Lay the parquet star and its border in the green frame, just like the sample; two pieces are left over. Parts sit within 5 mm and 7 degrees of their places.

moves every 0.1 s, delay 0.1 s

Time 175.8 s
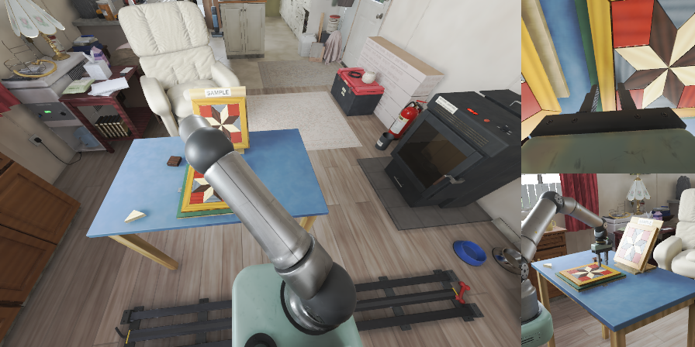C551 R440660394500600500512500401036e476564320

R499466490
R498460481
R497459474500500500540
R497461467500500500540
R497466464500500500538
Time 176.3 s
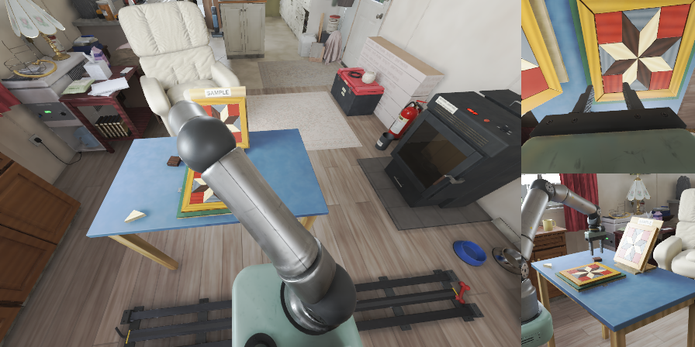C551 R439640384500600501512501401068e479552311

R497472464
R497477467499500500500
R498484476
R499491485
R499497493
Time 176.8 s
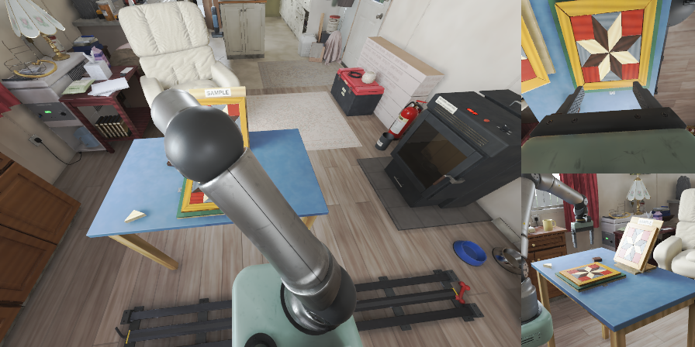C551 R438628368500600500512500401090e485538297

hold
hold
hold
R500500500
hold
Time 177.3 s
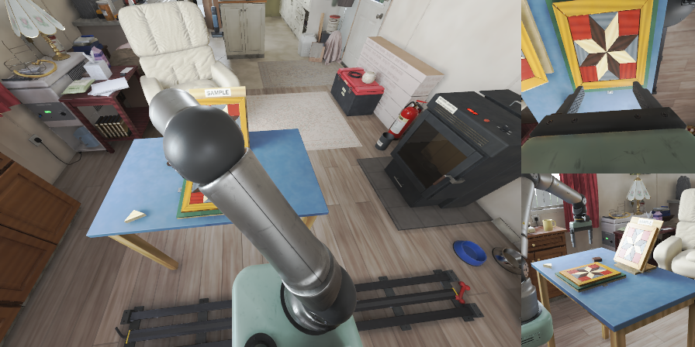C551 R437627367500600500512500401090e485537296

hold
hold
hold
hold
hold
